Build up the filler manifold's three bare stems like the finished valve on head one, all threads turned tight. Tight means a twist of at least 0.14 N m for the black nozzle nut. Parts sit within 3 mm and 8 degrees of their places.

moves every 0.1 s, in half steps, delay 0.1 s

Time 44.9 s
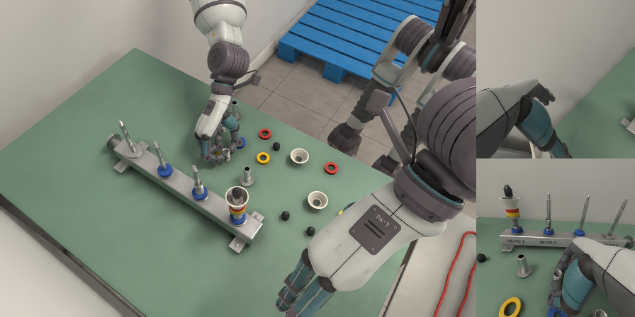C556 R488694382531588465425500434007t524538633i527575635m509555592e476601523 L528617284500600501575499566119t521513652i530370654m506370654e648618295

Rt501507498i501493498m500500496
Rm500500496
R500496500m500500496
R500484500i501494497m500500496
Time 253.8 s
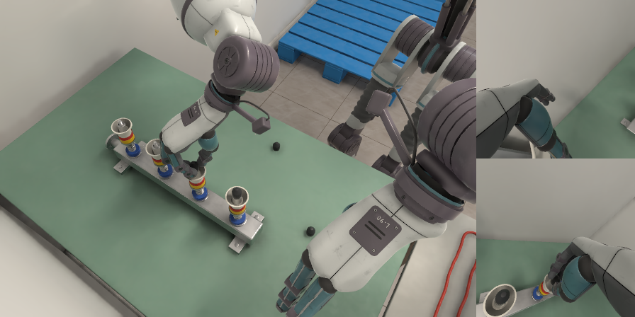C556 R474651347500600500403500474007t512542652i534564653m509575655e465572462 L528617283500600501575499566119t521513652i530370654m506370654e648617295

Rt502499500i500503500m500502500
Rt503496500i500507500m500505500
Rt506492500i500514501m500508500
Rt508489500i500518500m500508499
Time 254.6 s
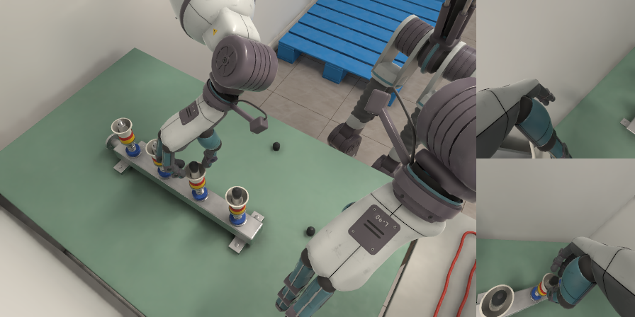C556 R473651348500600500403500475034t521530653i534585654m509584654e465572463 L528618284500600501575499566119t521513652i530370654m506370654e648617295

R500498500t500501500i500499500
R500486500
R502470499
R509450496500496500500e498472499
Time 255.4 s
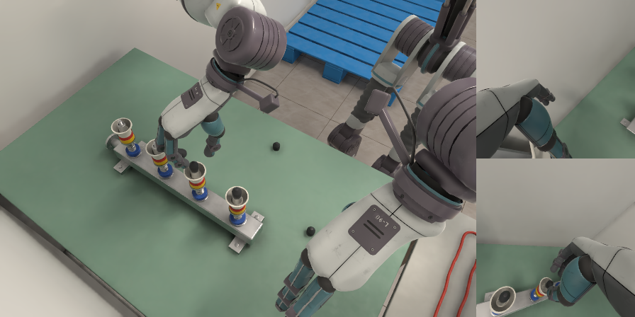C556 R477638347500600500405500469032t521532653i534584655m509584654e465565463 L528617284500600501575499566119t521513652i530370654m506370654e648617295

R573498478501476498500
R580516476501472498500
R587530473500468500500e508512467
R589542474500466500500e508516465
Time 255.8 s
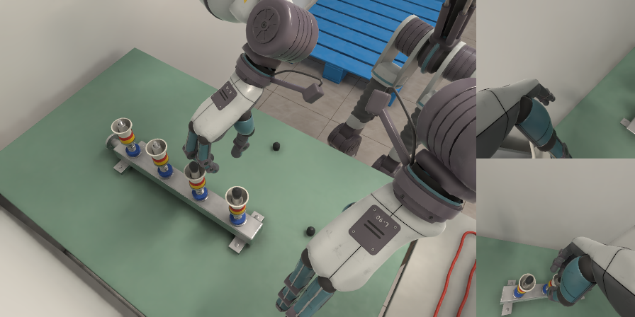C556 R490636343500600500411500455032t521532653i534584655m509584654e466565458 L528618284500600501575499566119t521513652i530370654m506370654e648617295

R588548476500464500500e508522467
R584556477500464500500e507532471
R580560477499464498500e509532469
R573566478499464498500e510536472
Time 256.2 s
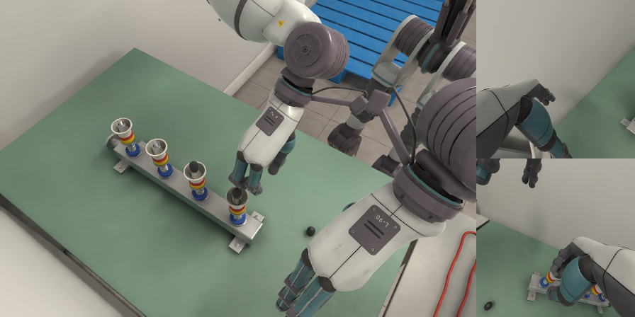C556 R509645338499600501425500434032t521532653i534584655m509584654e468570450 L528618284500600501575499566119t521513652i530370654m506370654e648618295

R571574479498464499500e512542472
R562580481500464500500e514544475
R554586485501466498500e514548479
R541590489499472498500e512550487
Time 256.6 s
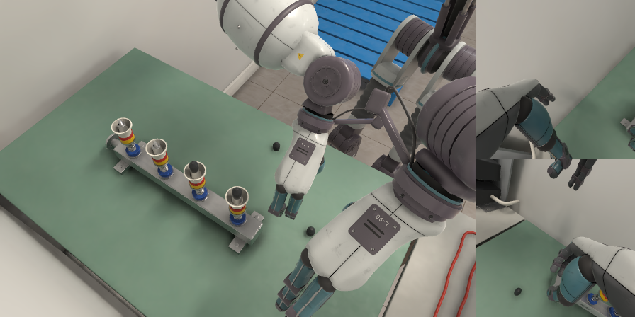C556 R525660333499600501446500416032t521532653i534584655m509584654e471578443 L528617284500600501575499566119t521513652i530370654m506370654e648617295

R528590491498476499500e510548493
R516576496498482499500e509542496
R504558499498490499500e506532502
R500534500e503520503
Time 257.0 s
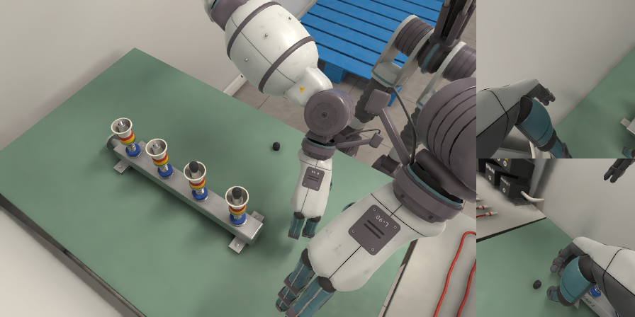C556 R534680331499600501465501406032t521532653i534584655m509584654e473587440 L528617284500600501575499566119t521513652i530370654m506370654e648617295

Re501510502
R500500500500500500500
hold
hold
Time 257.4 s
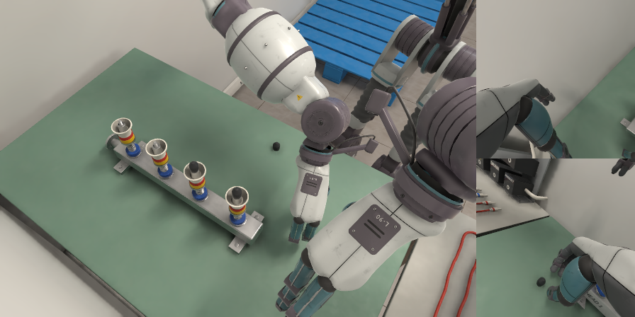C556 R534684331500600500467500406032t521532653i534584655m509584654e474590440 L528617284500600501575499566119t521513652i530370654m506370654e648618295

R507504498
R516510494t500501500i500498500
R521522494t500505500i500495500m500496500
R521534494i500494500
R516538496t500505500i500494500m500496500
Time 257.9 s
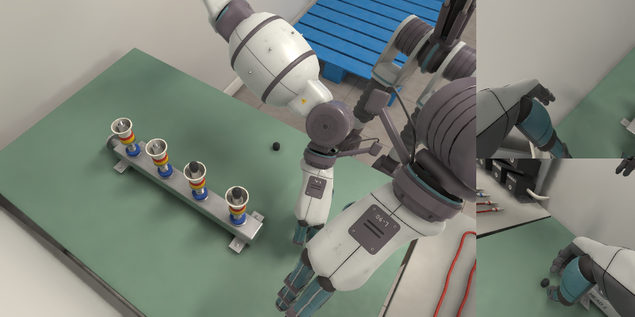C556 R537686330500600500467500406029t521533653i534582655m509583654e475592438 L528617284500600501575499566119t521513652i530370654m506370654e648618295

R507532498t500505500i500494500m500496500
R500518500t500505500i500494500m500496500e503506497
Rt500505500i500494500m500496500
R500504500t500502500i500498500m500495500
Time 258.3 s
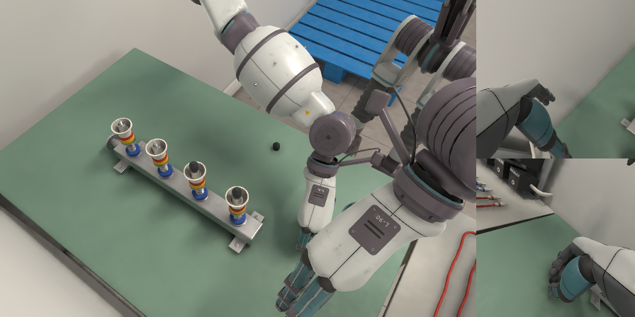C556 R539693329500600501467500406016t521539653i534574655m509578654e477597437 L528617284500600501575499566119t521513652i530370654m506370654e648618295

Rt500500499
Rm500495500
Rt501500500m500495500
Rm500495500
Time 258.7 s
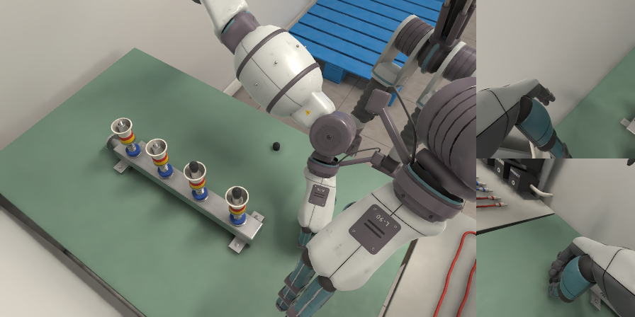C556 R539693329500600500467500406013t521539653i534573655m509573654e477596436 L528617284500600501575499566119t521513652i530370654m506370654e648618295

Ri500498500m500500499
Rt501507498i499495498m500499498
R499490502t501512497i499493498m500496498
R498470501t502515496i499492497m500494498
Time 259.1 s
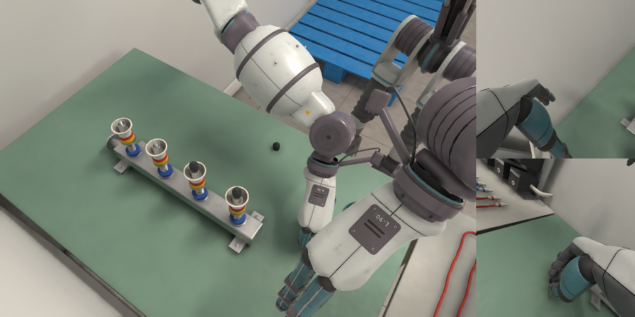C556 R539693329500600500467500406012t521539653i534572655m509571654e477596436 L528617284500600501575499566119t521513652i530370654m506370654e648618295

R494440500t502513496e488460507
R489416503t501511497e482442511
R481406507i498493498e478434519
R474412511t502512497e478436525
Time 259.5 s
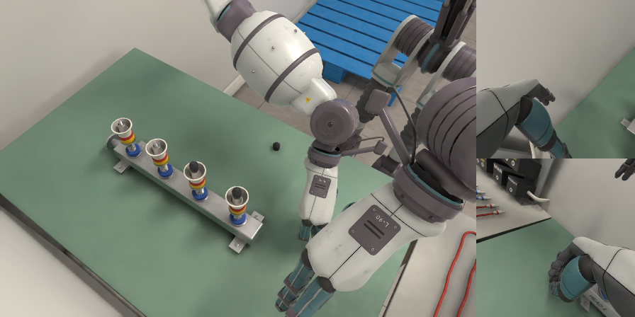C556 R538684329500600500467500406009t521541653i535571655m509570654e475589438 L528617284500600501575499566119t521513652i530370654m506370654e648617295

R463416514t502513496m499494497e477436535
R453418518i498492497e476434545
R441426522e476440553
R434432525e478446560
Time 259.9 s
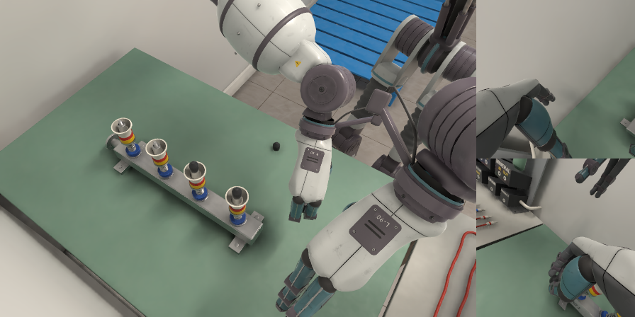C556 R532665332499600500467500406009t521541653i534571655m509570654e470575445 L528617284500600501575499566119t521513652i530370654m506370654e648617296

R425442528e480452567
R418448530e482456574
R410460536e486464577
R404466536e487468580
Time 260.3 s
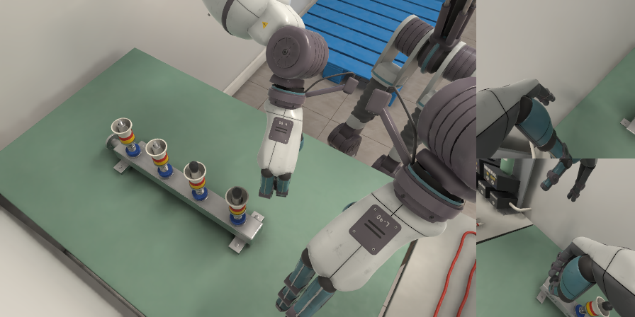C556 R515650338499600500467500406009t521541653i534571655m509570654e466565460 L528617284500600501575499566119t521513652i530370654m506370654e648617296

R399472537e492472579
R397476539e495478576
R397476539e498480572
R399482539e499484566
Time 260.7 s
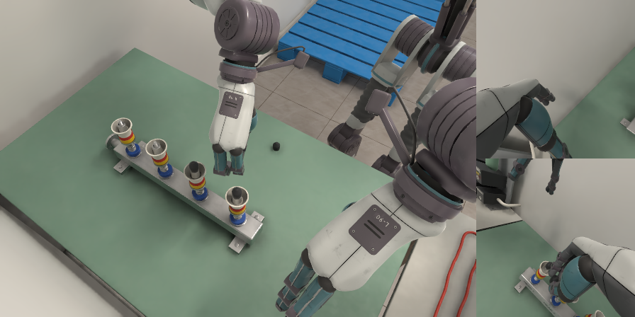C556 R496644345500600500467500406009t521541653i534571655m509570654e464559477 L528617284500600501575499566119t521513652i530370654m506370654e648617295

R397482539e502486563
R397486539e503490553
R396492541e504494549
R396502541e504500543
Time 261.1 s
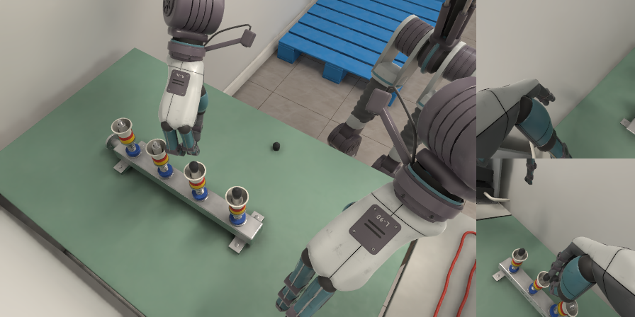C556 R471639355500600500467500406009t521541653i534571655m509570654e464556490 L528617284500600501575500566119t521513652i530370654m506370654e648617295

R402506536e504504537
R413520533e501510523
R432528526
R454528516
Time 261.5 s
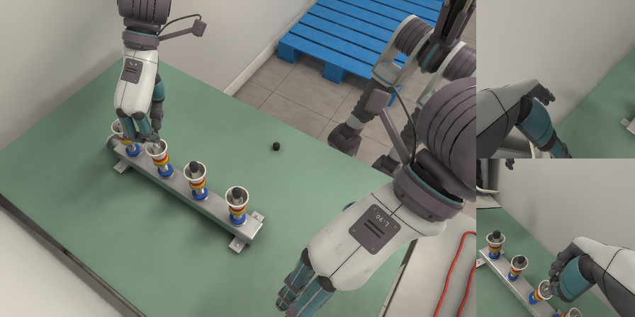C556 R450641363500600500467500406009t521541653i534571655m509570654e464557498 L528618284500600501575499566119t521513652i530370654m506370654e648618295

R477520508
R493510504
hold
hold
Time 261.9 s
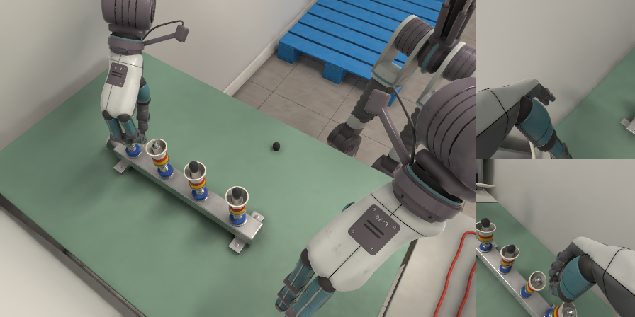C556 R444645365500600500467500406009t521541653i534571655m509570654e464559499 L528617284500600501575499566119t521513652i530370654m506370654e648618295

R511500497
R523502494
R532502491
R534504491
